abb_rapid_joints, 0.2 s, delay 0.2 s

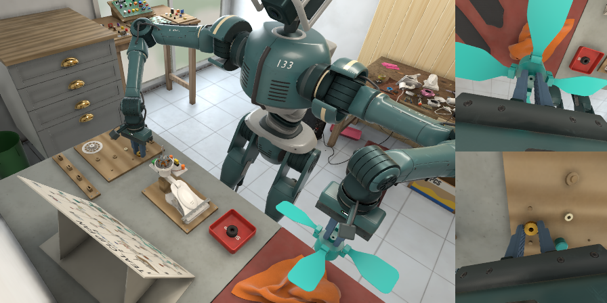R joints 86 64 -118 107 -102 60 -149, 393 -328 824, 0 1 -100, 26 -97 0, 23. L joints 119 80 -108 107 -82 99 -152, 387 414 1076, 0 -1 -100, 2 -100 1, 13. Torso joints 430. Base. Camera 821 459 1615, -58 -47 -67, -68 73 7
T_ROB_R: MoveAbsJ [86.1,64.5,-118.4,106.7,-101.9,59.7,-149.2], vmax, fine, tool0;
T_ROB_R: g_MoveTo 23.2;
T_ROB_L: MoveAbsJ [119.1,80.5,-107.7,107.4,-81.7,99.0,-152.2], vmax, fine, tool0;
T_ROB_L: g_MoveTo 12.9;
Set_torso [430.1];
Set_base [0.0,0.0,0.0];

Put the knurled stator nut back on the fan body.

T_ROB_R: MoveAbsJ [92.5,67.7,-115.0,112.1,-98.0,68.2,-154.0], vmax, fine, tool0;
T_ROB_R: g_MoveTo 0.0;
T_ROB_L: g_MoveTo 0.0;
